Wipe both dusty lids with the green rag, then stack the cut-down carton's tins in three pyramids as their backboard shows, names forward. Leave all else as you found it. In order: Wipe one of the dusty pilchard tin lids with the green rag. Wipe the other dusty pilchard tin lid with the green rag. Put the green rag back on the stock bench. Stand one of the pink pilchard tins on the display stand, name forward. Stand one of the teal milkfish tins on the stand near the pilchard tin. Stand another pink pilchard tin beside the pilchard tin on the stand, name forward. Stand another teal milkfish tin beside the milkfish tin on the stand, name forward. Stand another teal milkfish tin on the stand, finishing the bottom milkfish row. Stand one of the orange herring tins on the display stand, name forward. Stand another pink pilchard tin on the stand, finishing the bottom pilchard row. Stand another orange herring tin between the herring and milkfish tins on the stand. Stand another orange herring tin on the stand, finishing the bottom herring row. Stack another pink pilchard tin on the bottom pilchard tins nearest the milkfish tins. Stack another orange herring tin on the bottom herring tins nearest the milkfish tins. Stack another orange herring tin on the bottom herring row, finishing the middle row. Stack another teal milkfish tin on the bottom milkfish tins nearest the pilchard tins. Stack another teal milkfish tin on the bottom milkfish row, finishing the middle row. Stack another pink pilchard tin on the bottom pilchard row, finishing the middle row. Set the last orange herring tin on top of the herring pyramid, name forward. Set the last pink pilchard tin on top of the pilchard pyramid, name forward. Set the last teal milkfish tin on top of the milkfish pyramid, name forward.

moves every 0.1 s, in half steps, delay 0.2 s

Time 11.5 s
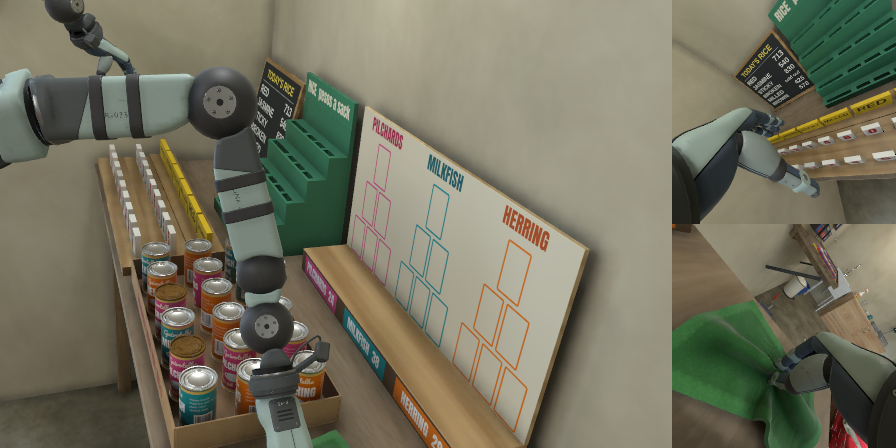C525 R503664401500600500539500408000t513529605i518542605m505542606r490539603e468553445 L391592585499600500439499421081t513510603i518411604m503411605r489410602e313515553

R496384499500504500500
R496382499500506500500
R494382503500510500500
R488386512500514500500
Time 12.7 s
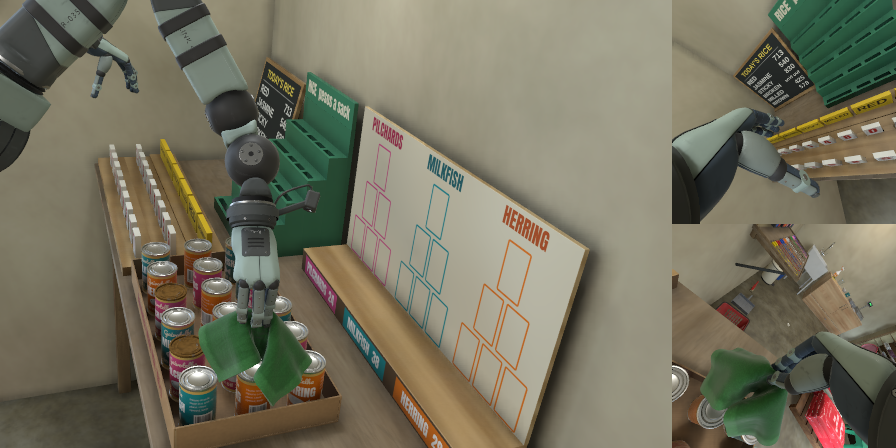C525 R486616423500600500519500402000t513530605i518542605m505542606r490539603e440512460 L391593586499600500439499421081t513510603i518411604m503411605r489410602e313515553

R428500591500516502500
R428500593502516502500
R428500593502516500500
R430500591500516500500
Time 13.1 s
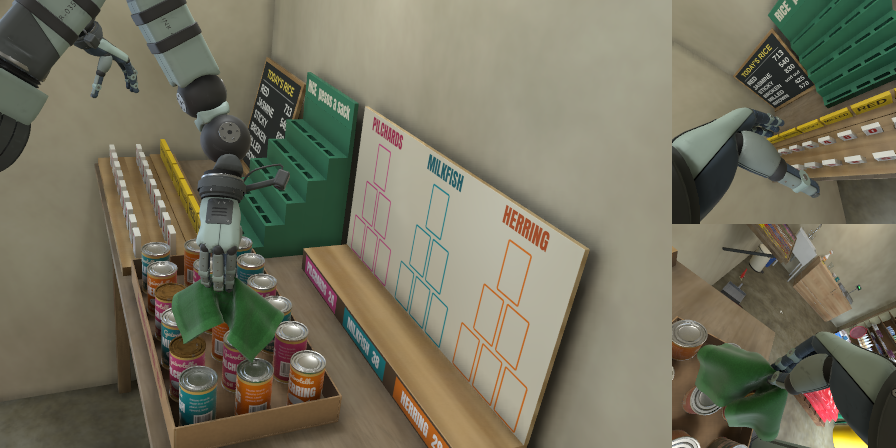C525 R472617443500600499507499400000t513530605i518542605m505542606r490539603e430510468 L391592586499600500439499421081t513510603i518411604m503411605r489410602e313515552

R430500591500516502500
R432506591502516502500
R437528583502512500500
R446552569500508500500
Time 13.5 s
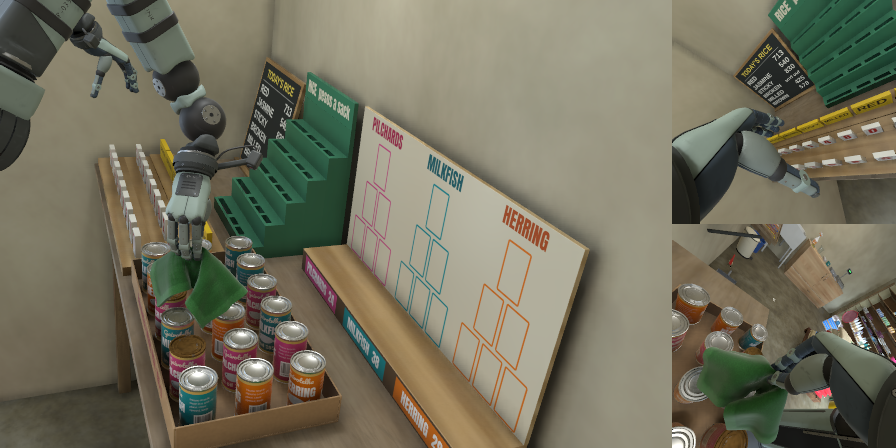C525 R457617462500600499495499400000t512530605i518542605m505542606r490539603e422509473 L391592586499600500439499421081t513510603i518411604m503411605r489410602e313515552

R466572545
R484580521
R495570505
R500552498502502500500
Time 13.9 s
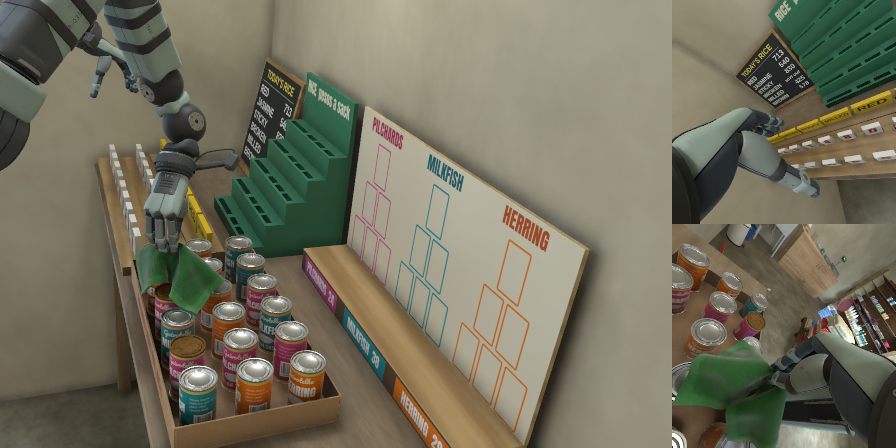C525 R446624477500600499489499401000t512530605i518542605m505542606r490539603e424515480 L390592586499600500439499421081t513510603i518411604m503411605r489410602e313515552

R499540496
R499534496
R500520498
R500508498
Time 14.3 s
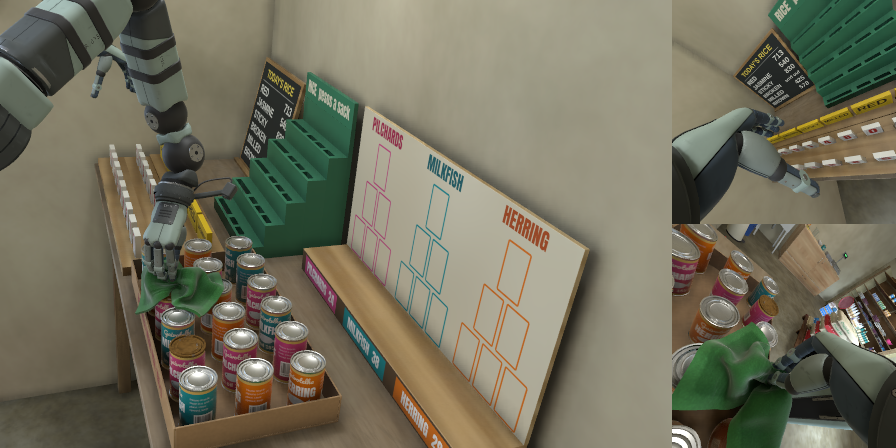C525 R445639478500600499488499401000t512530605i518542605m505542606r490539603e429525486 L391592586499600500439499421081t513510603i518411604m503411605r489410602e313515552

hold
hold
hold
R501502494
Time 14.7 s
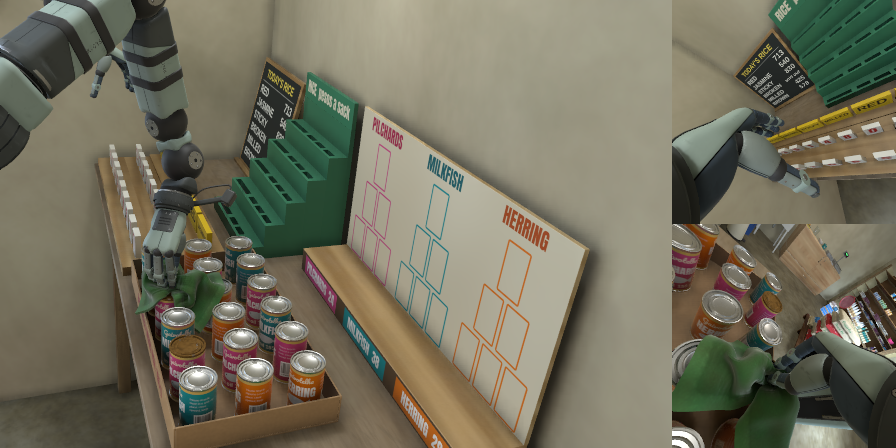C525 R445641478500600500488500401000t512530605i518542605m505542606r490539603e430527487 L390592586499600500439499421081t513510603i518411604m503411605r489410602e313515552

R499502482
R499502472
R511500482
R523500502
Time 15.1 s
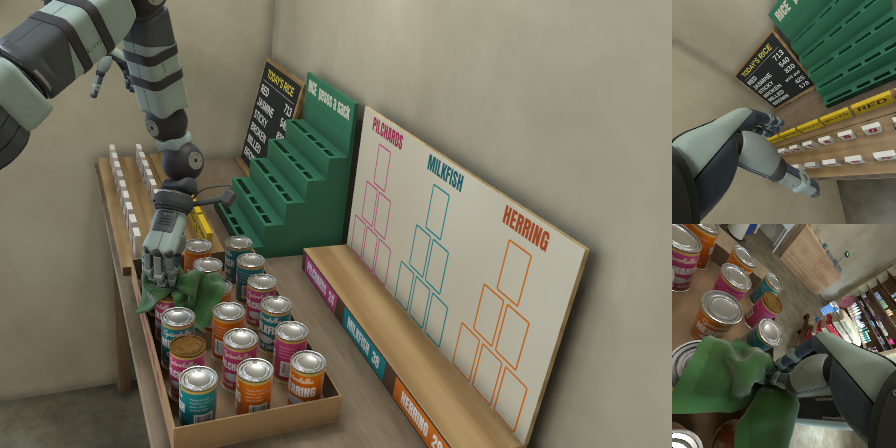C525 R445641477500600500488500401000t512530605i518542605m505542606r490539603e431526486 L391593586499600500439499421081t513510603i518411604m503411605r489410602e313515553

R520502519
R510502529
R492500530
R476500521
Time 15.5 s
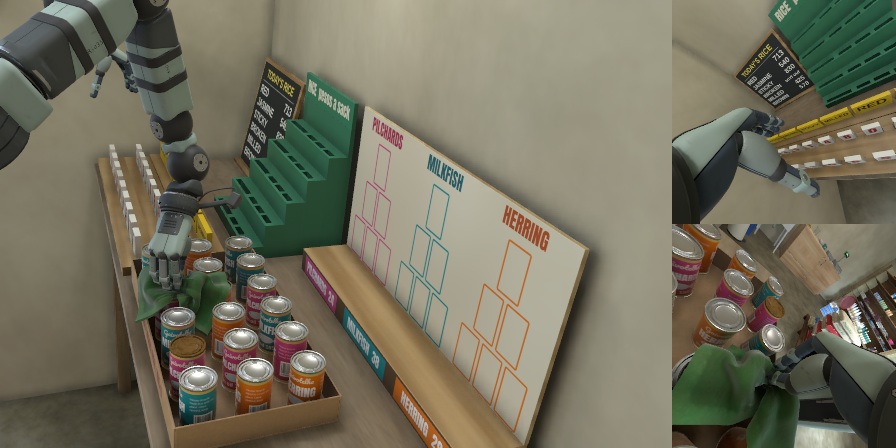C525 R447641476500600500488500401000t512530605i518542605m505542606r490539603e431527486 L391592585499600500439499421081t513510603i518411604m503411605r489410602e313515552

R468500504
R469500490
R479500476
R492500467
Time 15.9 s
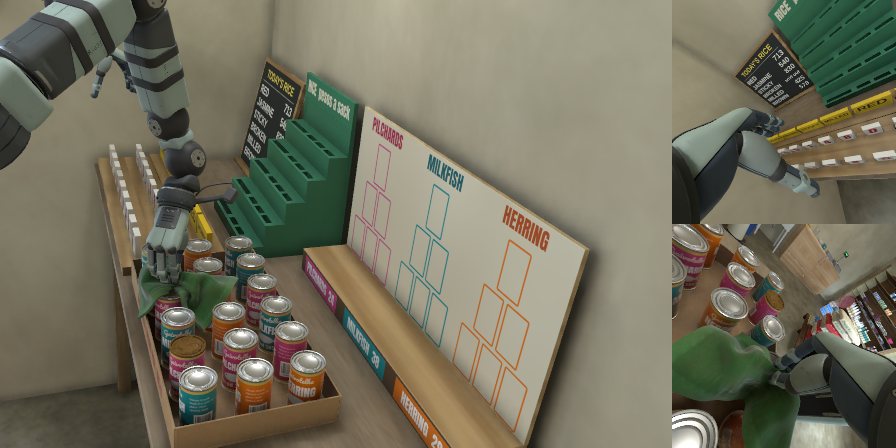C525 R445641481500600499488500401000t512530605i518542605m505543606r490539603e430527488 L391593586499600500439499421081t513510603i518411604m503411605r489410602e313515552

R508502466
R521500473
R531500490
R532500506
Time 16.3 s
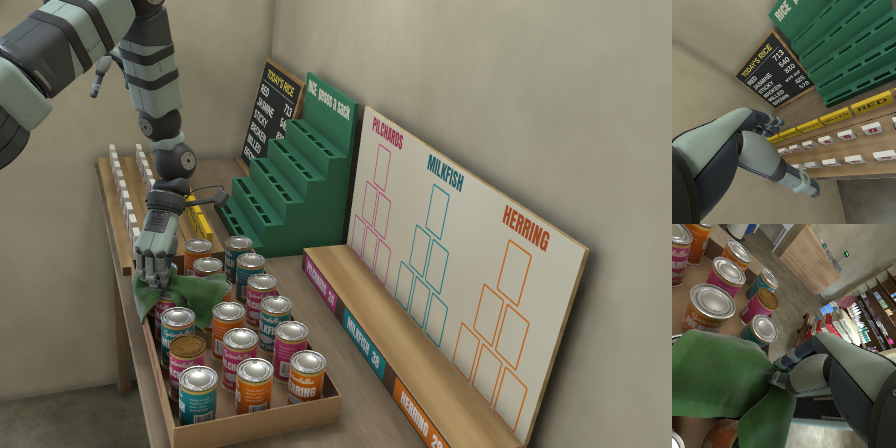C525 R442641476500600500488500401000t512530605i518542605m505543606r490539603e431526486 L390592586499600500439499421081t513510603i518411604m503411605r489410602e313515552

R522502520
R508502529
R489500529
R477500521
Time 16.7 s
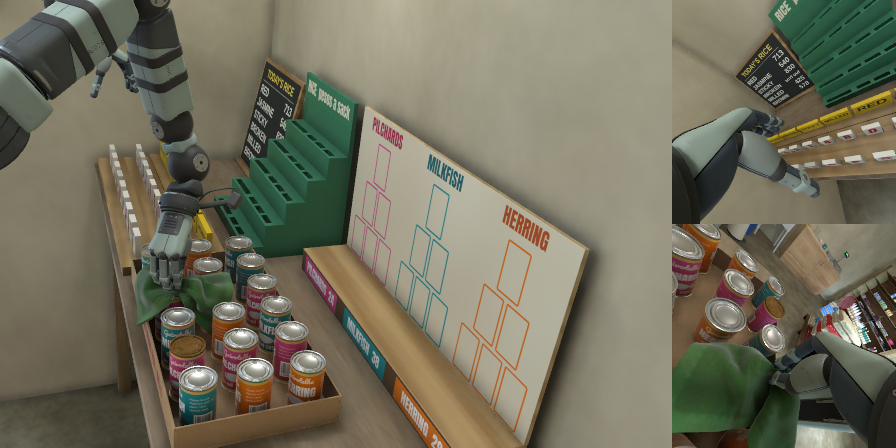C525 R448641477500600500488500401000t512530605i518542605m505543606r490539603e432527486 L391592586499600500439499421081t513510603i518411604m503411605r489410602e313515553

R469500506
R468500490
R479500476
R492502467
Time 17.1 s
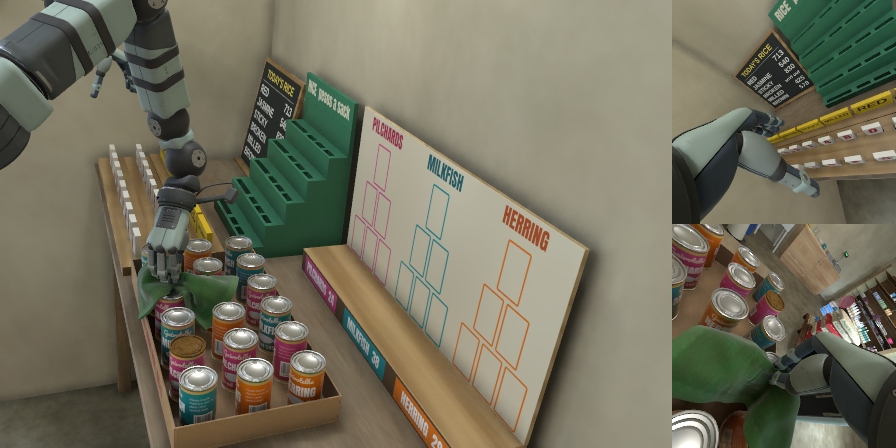C525 R445641481500600499488500401000t512530605i518542605m505543606r490539603e430528487 L391593586499600500439499421081t513510603i518411604m503411605r489410602e313515552

R508500466
R521500473
R531500490
R532502506
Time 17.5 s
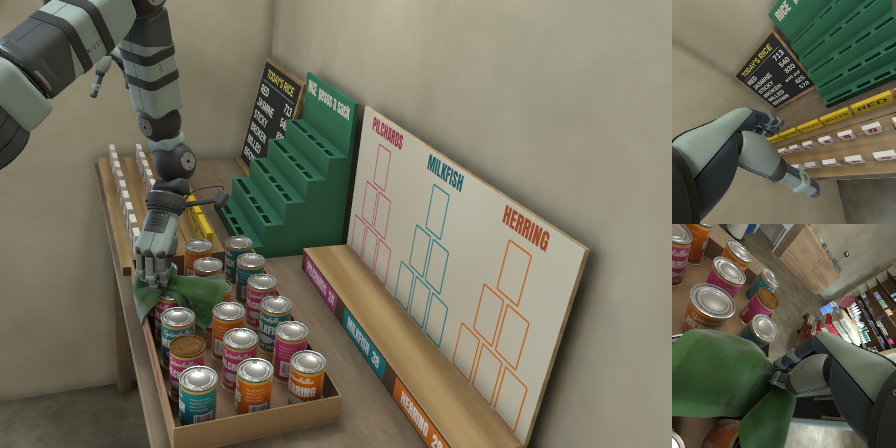C525 R442641476500600500488500401000t512530605i518542605m505543606r490539603e431526486 L390592586499600500439499421081t513510603i518411604m503411605r489410602e313515552

R522502520
R508500529m500486492
R489500529
R479502518
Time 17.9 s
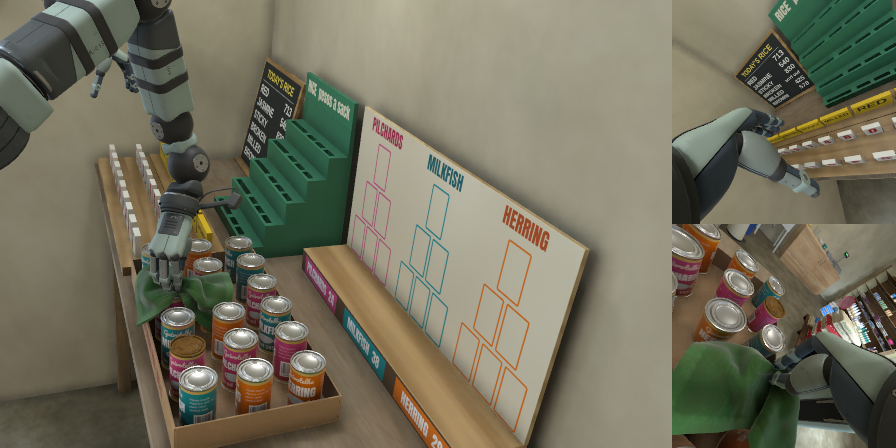C525 R448641477500600499488499401000t512530605i518542605m505543606r490539603e432527486 L391592586499600500439499421081t513510603i518411604m503411605r489410602e313515553

R483500495
R490500478
R496500478
hold
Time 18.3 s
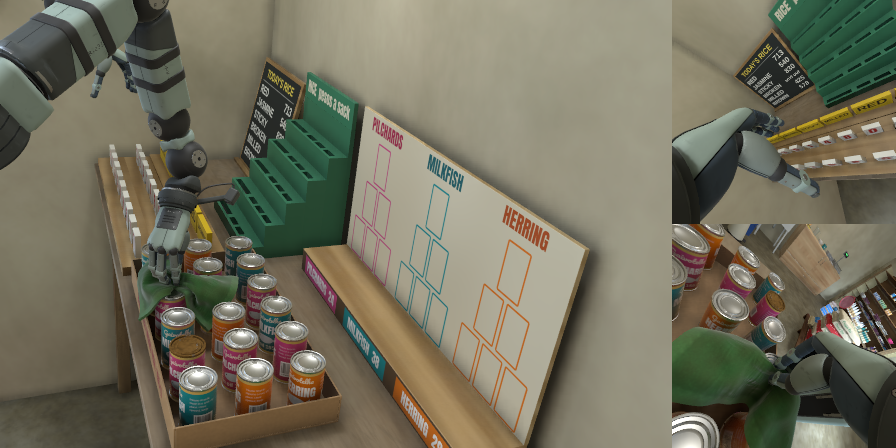C525 R445641481500600500488500401000t511530605i518542605m502543606r490539603e431528487 L391593586499600500439499421081t513510603i518411604m503411605r489410602e313515552

hold
hold
hold
R499476496
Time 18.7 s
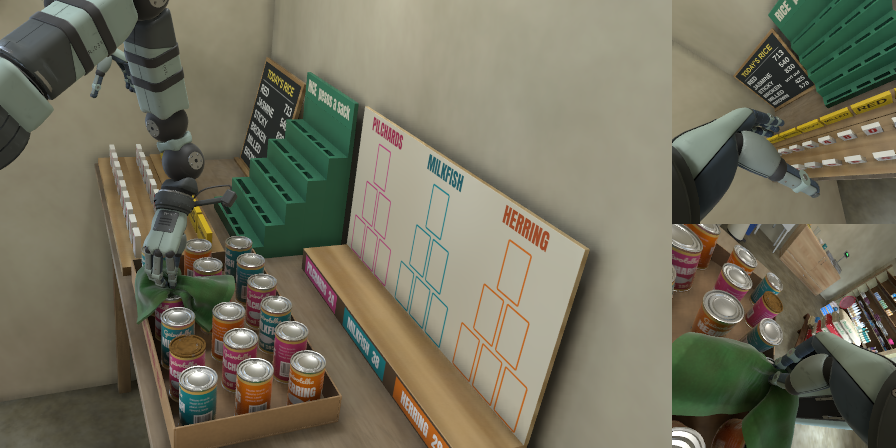C525 R445641478500600500488500401000t511531605i518542605m502542606r490539603e431527486 L391592586499600500439499421081t513510603i518411604m503411605r489410602e313515552

R499448496
R500416492
R504396481
R518408448
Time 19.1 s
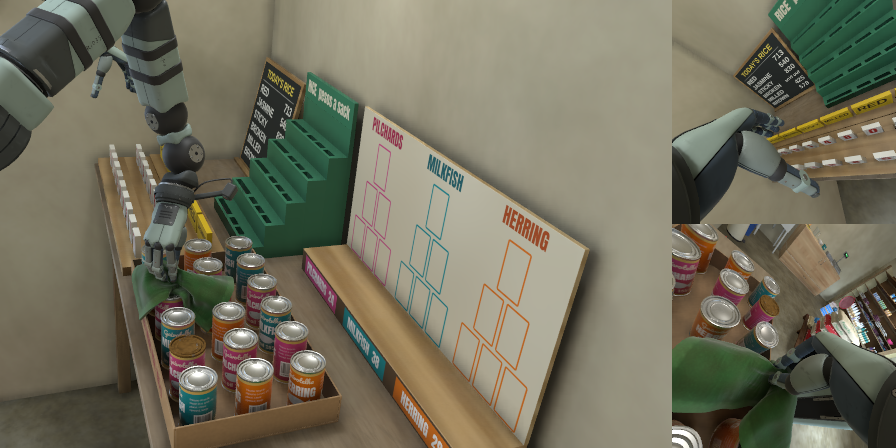C525 R445636478500600500488500401000t511531605i518542605m502543606r490539603e430523484 L391593586499600500439499421081t513510603i518411604m503411605r489410602e313515552

R533434416
R543466398500500502500
R548492391
R546520391
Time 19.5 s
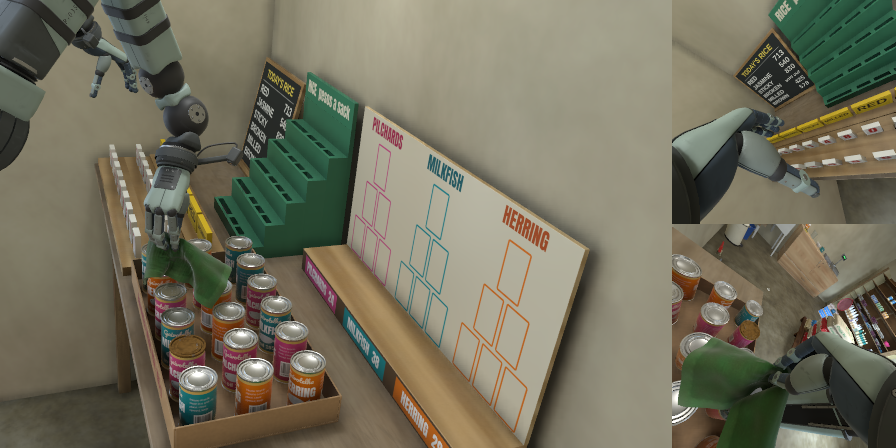C525 R449618469500600500488500401000t511531605i518542605m502543606r490539603e424509472 L390592586499600500439499421081t513510603i518411604m503411605r489410602e313515552

R540542401
R526568432
R513584463
R506576487
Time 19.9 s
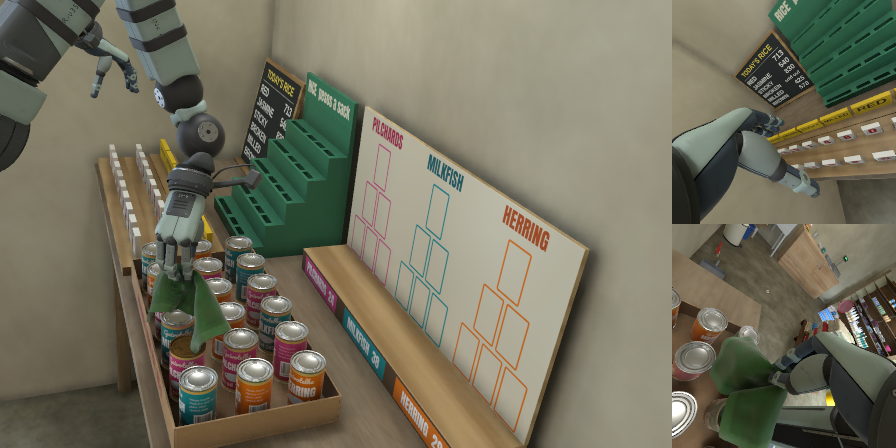C525 R459621447499600500488500401000t511531605i518542605m502543607r490539603e432509465 L391592586499600500439499421081t513510603i518411604m503411605r489410602e313515553

R502556498
R498542500
R496536499
R496522499
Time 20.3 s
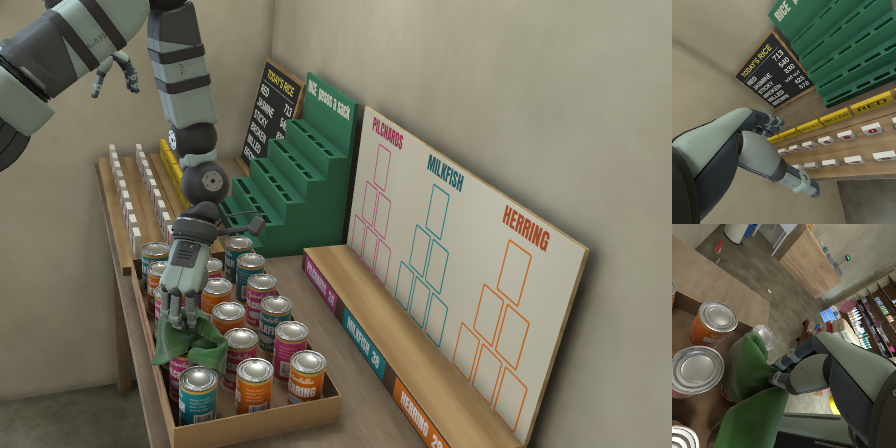C525 R461637442499600500488500401000t511531605i518542605m502543607r490539603e444522469 L391593586499600500439499421081t513510603i518411604m503411605r489410602e313515553

R498508498500498500500
hold
hold
hold
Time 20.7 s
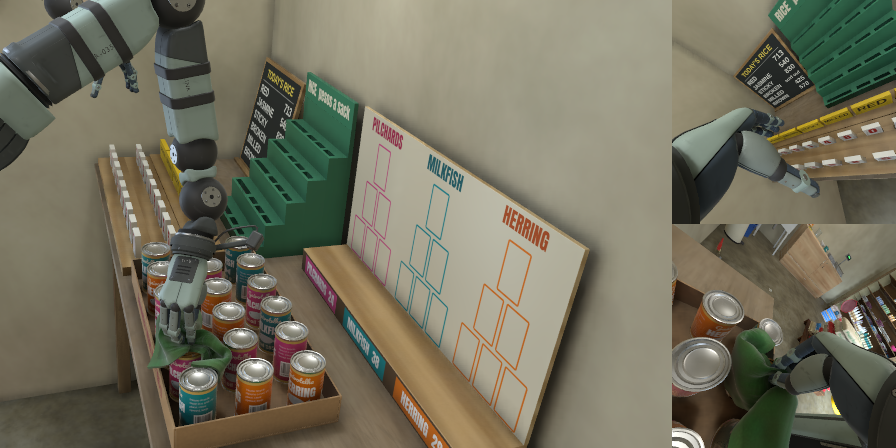C525 R460642442499600500488500401000t511531605i518542605m502543607r490539603e446526471 L391592586499600500439499421081t513510603i518411604m503411605r489410602e313515552

R499500496
R497500482
R499500476
R512500488
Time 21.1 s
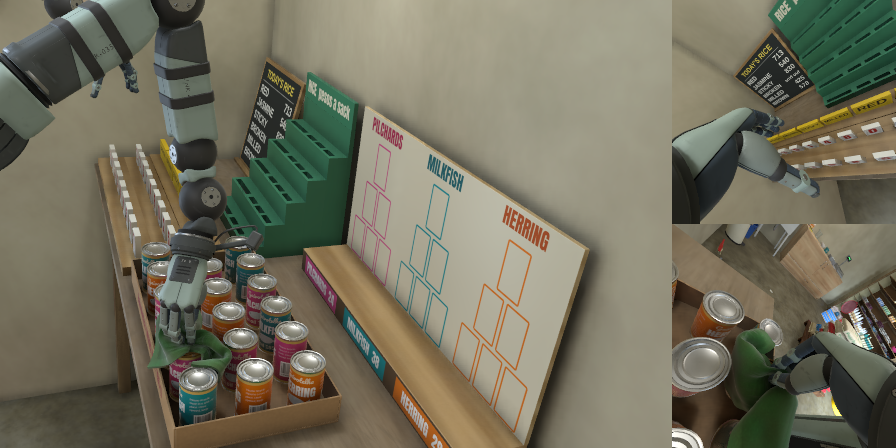C525 R460642442499600500489500401000t511531605i518542605m502543607r490539603e446526471 L391593586499600500439499421081t513510603i518411604m503411605r489410602e313515553

R522500506
R517502523
R506502531
R487500529
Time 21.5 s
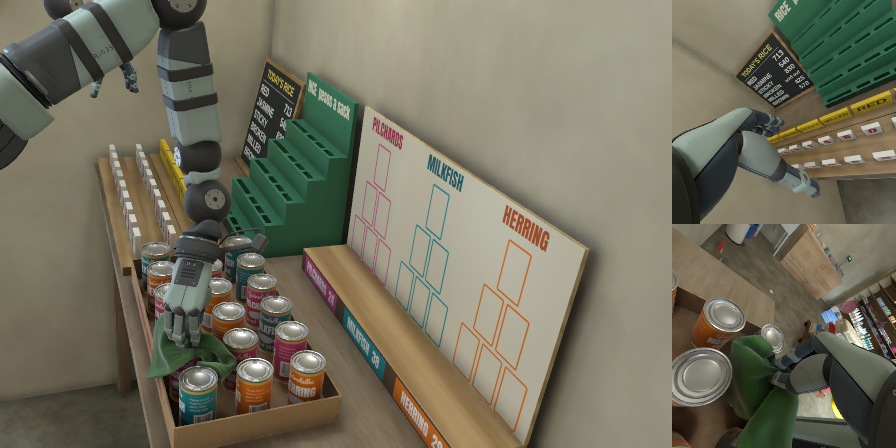C525 R462642440499600500489500401000t511531605i518542605m502543606r490539603e447526470 L391592585499600500439499421081t513510603i518411604m503411605r489410602e313515552

R475500519
R466500504
R469500488
R479500474
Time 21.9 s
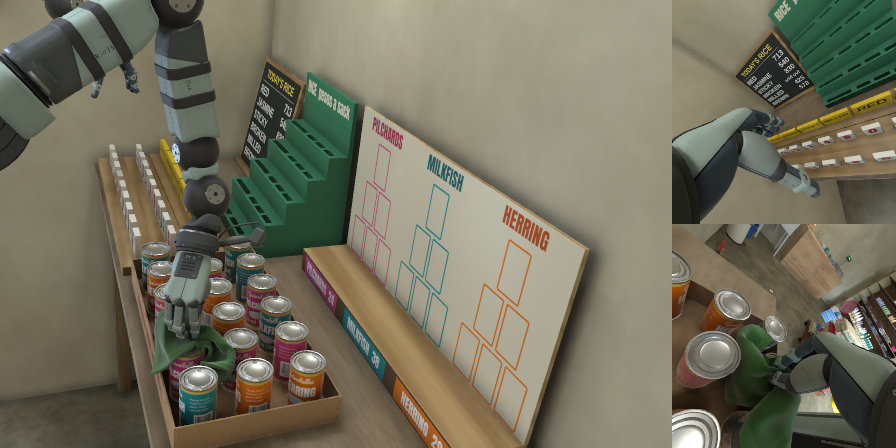C525 R460642446499600500489500401000t511531605i518542605m502543607r490539603e446526472 L391593586499600500439499421081t513510603i518411604m503411605r489410602e313515552

R494500467
R510502469
R523502479
R531500494
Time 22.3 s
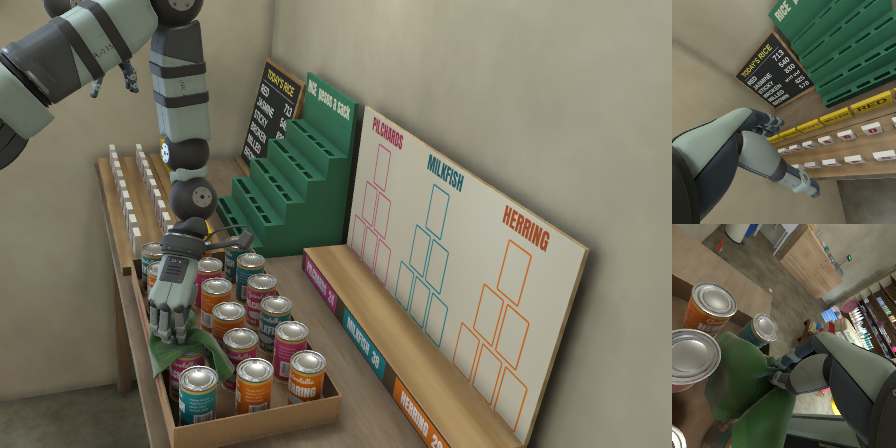C525 R457642441499600500489500401000t511531605i518542605m502543606r490539603e446526471 L391592586499600500439499421081t513510603i518411604m503411605r489410602e313515552

R530500508
R519502523
R504502532
R488502531
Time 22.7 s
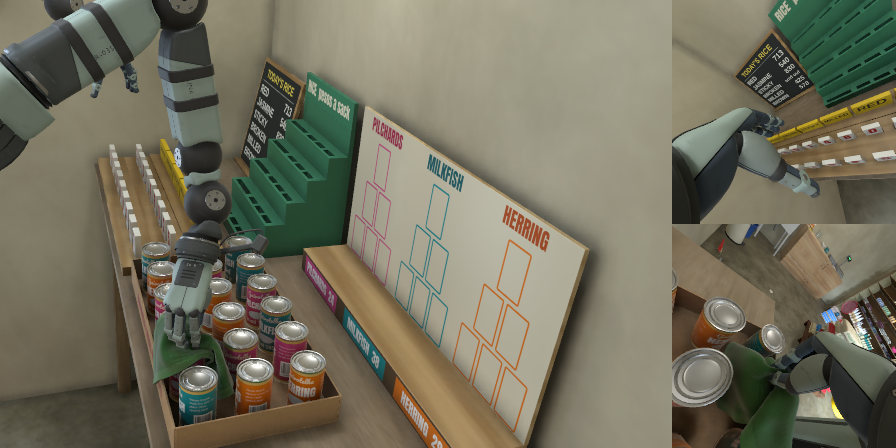C525 R463642440499600500489500401000t511531605i518542605m502543607r490539603e448527470 L391592586499600500439499421081t513510603i518411604m503411605r489410602e313515553

R476502521
R466502504
R467502488
R477502474
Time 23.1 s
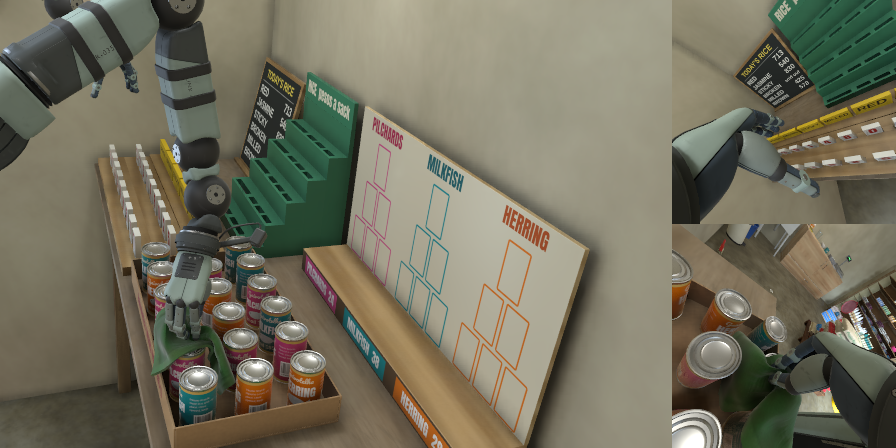C525 R461642445499600500489500401000t511531605i518542605m502543606r490539603e446527472 L391593586499600500439499421081t513510603i518411604m503411605r489410602e313515552

R492500467
R510502469
R522502477
R529502492
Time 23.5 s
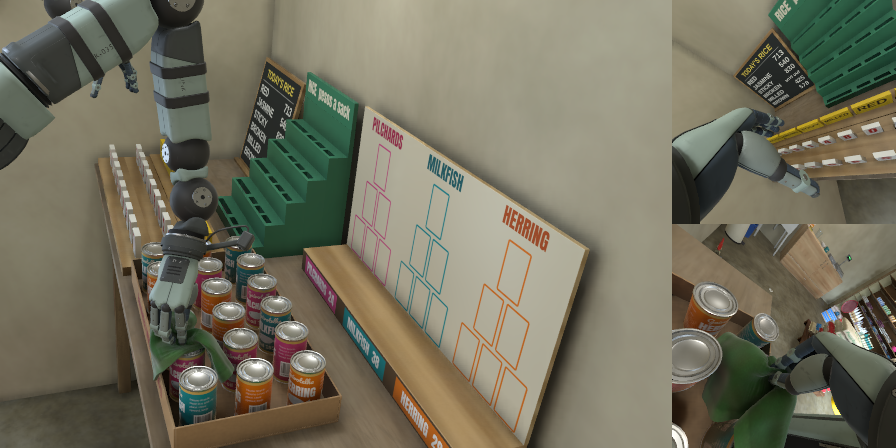C525 R457642441499600500489500401000t511531605i518542605m502543606r490539603e446526471 L391592586499600500439499421081t513510603i518411604m503411605r489410602e313515552

R530502508
R519502523
R506502531
R487502529
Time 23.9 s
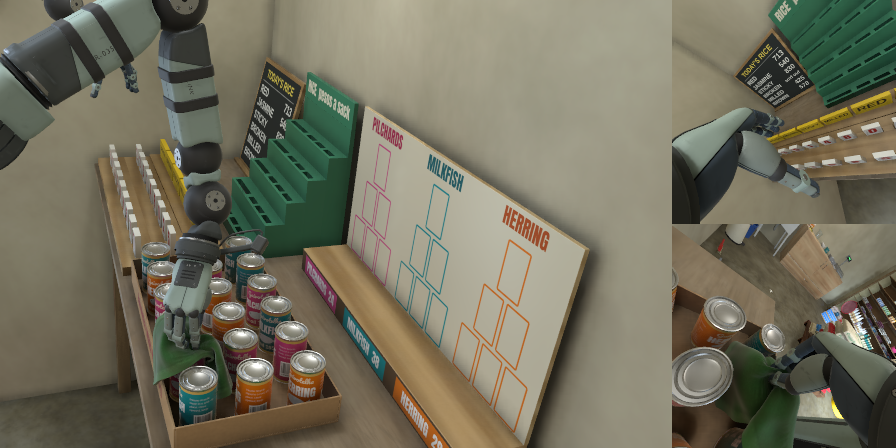C525 R462642440499600500489500401000t511531605i518542605m502543606r490539603e448527470 L391592586499600500439499421081t513510603i518411604m503411605r489410602e313515553

R479502516
R480502494
R488502478
R494502481
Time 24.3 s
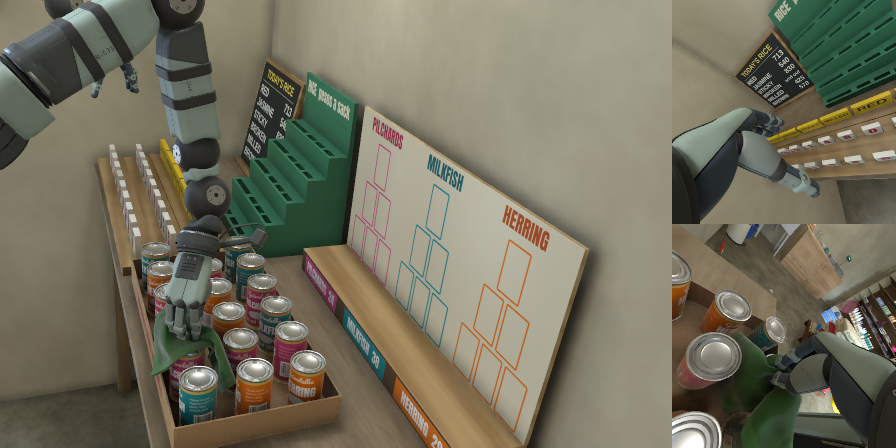C525 R462642445500600500489500401000t511531605i518542605m502543606r490539603e446527472 L391593586499600500439499421081t513510603i518411604m503411605r489410602e313515553

hold
hold
hold
R500498498
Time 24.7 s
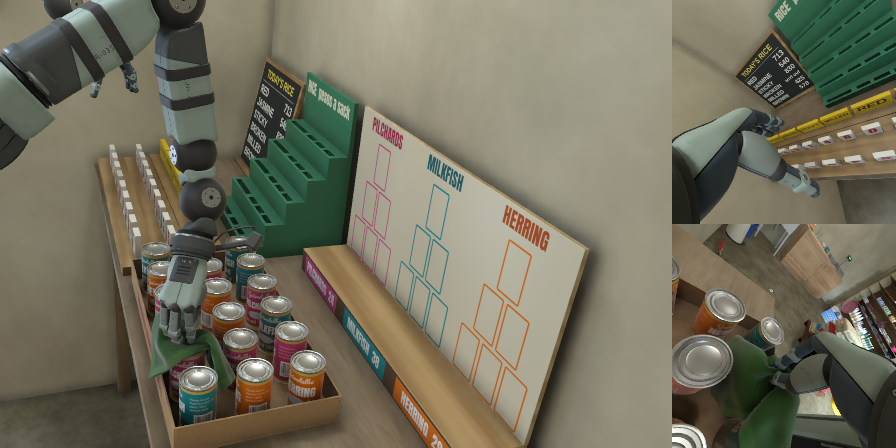C525 R460642443499600500489500401000t511531605i518542605m502543606r490539603e447526471 L391592586499600500439499421081t513510603i518411604m503411605r489410602e313515552

R499478496
R499454496
R499424496
R502404491
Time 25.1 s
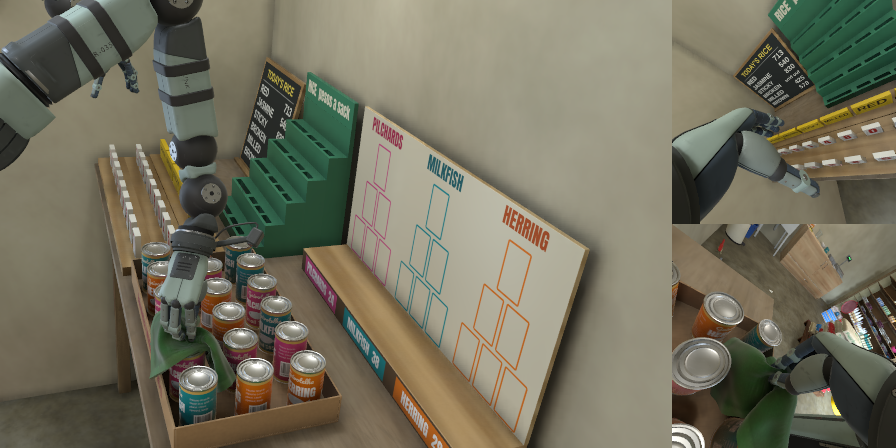C525 R460640443499600500489500401000t511531605i518542605m502543606r490539603e446525470 L391593586499600500439499421081t513510603i518411604m503411605r489410602e313515552

R521406473500494500500
R544422453500490500500
R565452435500484500500
R577482424500480500500
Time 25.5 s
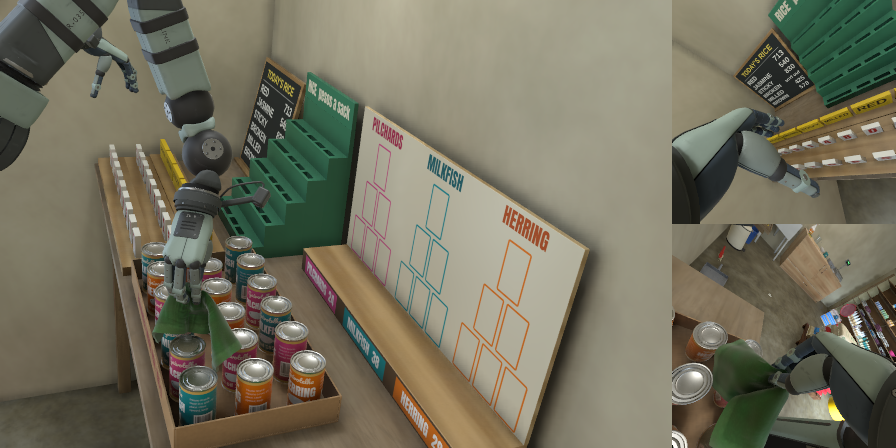C525 R464621439500600500492500400000t511531605i518542605m502543606r490539603e436511464 L390592586499600500439499421081t513510603i518411604m503411605r489410602e313515552

R582496419500478500500
R582500417500476500500
R580498417500476498500
R578500418500476498500
